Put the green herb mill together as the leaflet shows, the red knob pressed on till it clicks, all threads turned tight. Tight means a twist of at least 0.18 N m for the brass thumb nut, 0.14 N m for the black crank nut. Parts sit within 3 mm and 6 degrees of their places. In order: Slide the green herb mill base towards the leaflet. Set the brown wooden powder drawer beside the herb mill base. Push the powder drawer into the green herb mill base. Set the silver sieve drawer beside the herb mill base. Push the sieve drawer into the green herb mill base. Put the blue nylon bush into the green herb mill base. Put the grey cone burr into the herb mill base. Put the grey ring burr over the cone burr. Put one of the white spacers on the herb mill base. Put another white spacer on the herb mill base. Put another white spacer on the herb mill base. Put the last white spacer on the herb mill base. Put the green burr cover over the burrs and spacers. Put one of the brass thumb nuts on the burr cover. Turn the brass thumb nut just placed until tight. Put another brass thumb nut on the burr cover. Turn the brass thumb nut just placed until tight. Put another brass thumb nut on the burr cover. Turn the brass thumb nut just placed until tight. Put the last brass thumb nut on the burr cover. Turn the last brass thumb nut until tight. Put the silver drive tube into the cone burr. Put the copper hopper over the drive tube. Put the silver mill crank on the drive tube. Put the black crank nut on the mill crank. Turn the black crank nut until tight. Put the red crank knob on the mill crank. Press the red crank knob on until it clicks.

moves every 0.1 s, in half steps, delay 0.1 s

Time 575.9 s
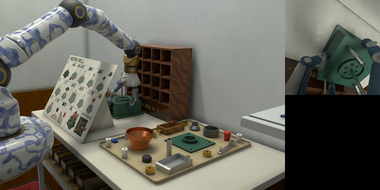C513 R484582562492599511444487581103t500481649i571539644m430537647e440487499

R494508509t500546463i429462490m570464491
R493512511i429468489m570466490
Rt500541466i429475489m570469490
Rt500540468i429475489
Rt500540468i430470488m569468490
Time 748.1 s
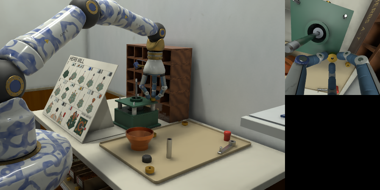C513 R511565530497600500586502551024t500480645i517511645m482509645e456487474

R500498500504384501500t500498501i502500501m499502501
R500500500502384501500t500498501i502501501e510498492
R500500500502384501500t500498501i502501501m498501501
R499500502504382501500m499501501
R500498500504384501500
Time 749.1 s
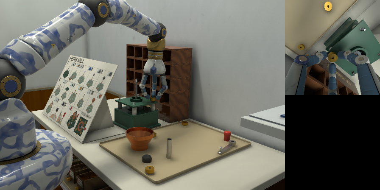C513 R511564530496600500413497549029t500477647i519511646m480511647e464486468

R498508499501384496500e502496492
R498508499501390496500
R498506499501428496500
R500502500501472498500
hold
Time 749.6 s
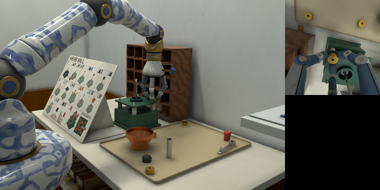C513 R511566530500600500408500460029t500477647i519511646m480511647e466485465

hold
R501500498500506500500t500503500i499499501m503498500
R501498498500516500500t500505500i497498501m505497500
R500498500500540500500t500505500i496498500
R500500500500566500500t500502499i497498498m503498498
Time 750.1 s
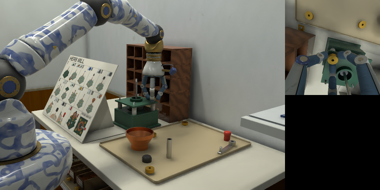C513 R511566530500600500407500463025t500480647i519511647m482510647e465485465

R500500500500590500500t500506496i490494494m510494494
R500500500501606498500t500512493i483491490m517489489
R500498500501614498500t500516492i479490488m521487487
R500498500501616498500i479490488m520487487
R500498500500616500500
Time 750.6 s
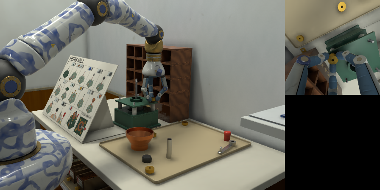C513 R511566530500600500409500541019t500483645i517508645m485509646e462485468

R500496500500616500500
R500498500501616498500
R500498500501616498500i479491488m519487488e479502515
R500496500501616498500
R500496500501616498500
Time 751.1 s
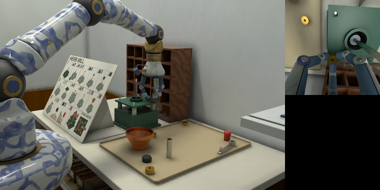C513 R511566530500600500489500599019t500483645i516508645m486509646e458485471

R500498500502616499500
R500498500502616499500
R500496500500616500500
R500496500500614500500
R500498500501614498500
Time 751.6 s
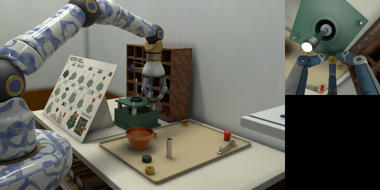C513 R511566530500600500581500559019t500482646i516508645m485509646e455487474

R500498500501616498500e481508516
R500496500501616498500t500516492i480491489m519487487
R500496500501608498500
R500498500500570500500
R501496498500528500500
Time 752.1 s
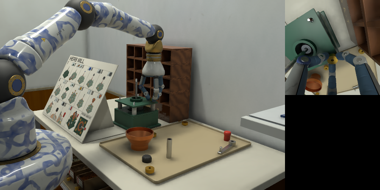C513 R511567530500600500593500462019t500482646i515509645m484508646e451489478

Rt500513493i484492491m518489489
Rt500511495i488494494m514491492
hold
R500498500
R500498500500496500500t500506497i493497497m507495496
R500498500500490500500t500500499i499500500m501500500
